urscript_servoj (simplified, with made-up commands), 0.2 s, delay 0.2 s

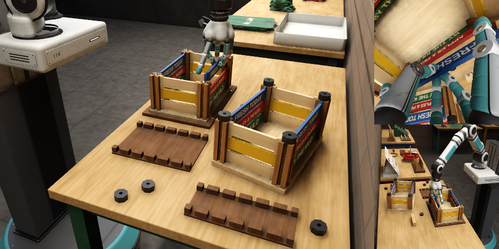R joints -29 36 96 0 48 29, 556 283 162, 1 1 -100, 100 0 1, 4, tips 0 -9 146, 93 -31 144, 6 8 147, -6 8 146, -100 -33 140. Torso joints 723. Base. Camera 866 -762 558, -32 80 -51, 93 38 0
servoj([-0.5148, 0.6239, 1.6735, 0.0036, 0.8311, 0.5092])
rq_move(248)
set_thumb([0.000, -0.009, 0.146])
set_index([0.093, -0.031, 0.144])
set_middle([0.006, 0.008, 0.147])
set_ring([-0.006, 0.008, 0.146])
set_little([-0.100, -0.033, 0.140])
set_torso([0.723])
set_base([0.000, 0.000, 0.0000])

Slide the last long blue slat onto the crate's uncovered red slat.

servoj([-0.5146, 0.6676, 1.6742, 0.0041, 0.7865, 0.5084])
rq_move(245)
set_thumb([0.000, 0.013, 0.131])
set_middle([-0.005, -0.009, 0.133])
set_ring([0.005, -0.008, 0.133])
set_base([0.000, 0.000, 0.0001])
